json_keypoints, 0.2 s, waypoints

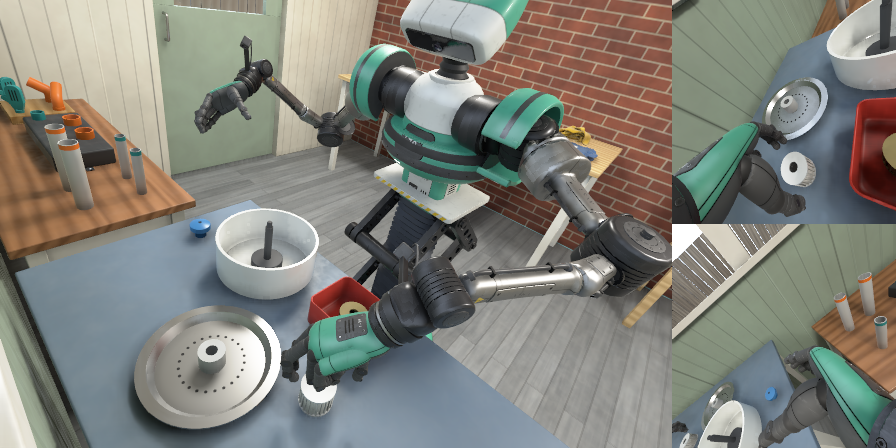R 450 -336 216, 34 86 -38, 87 -45 -23, 96, tips 15 -12 123, 21 106 124, 4 106 125, -13 107 122, -28 104 102. L 581 291 72, -1 0 -100, -79 61 0, 78, tips 15 0 124, 24 -94 125, 7 -93 125, -10 -40 66, -21 -39 59. Camera 821 488 533, -59 -59 -55, -77 62 16
{"right": {"points": [409.3, -439.5, 261.9, 400.3, -310.6, 229.3, 500.6, -362.4, 202.9], "thumb": [14.9, -12.0, 123.1], "index": [21.1, 105.6, 124.2], "middle": [3.9, 106.3, 125.3], "ring": [-12.6, 106.7, 121.6], "little": [-28.1, 104.3, 102.2]}, "left": {"points": [581.9, 291.7, 192.0, 542.5, 321.3, 72.1, 619.9, 261.3, 71.9], "thumb": [15.1, -0.2, 124.2], "index": [23.7, -93.6, 125.1], "middle": [6.7, -92.8, 125.3], "ring": [-9.8, -40.0, 66.0], "little": [-21.4, -38.7, 59.3]}}

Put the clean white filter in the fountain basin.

{"right": {"points": [409.0, -439.6, 262.0, 399.9, -310.7, 229.4, 500.3, -362.5, 203.0]}, "left": {"points": [582.0, 292.1, 189.4, 543.3, 322.1, 69.4, 620.6, 262.2, 69.3], "thumb": [15.2, -0.2, 124.2], "index": [23.2, -93.0, 125.6], "middle": [6.6, -93.0, 125.3], "ring": [-9.9, -40.0, 66.0], "little": [-21.1, -38.6, 59.2]}}
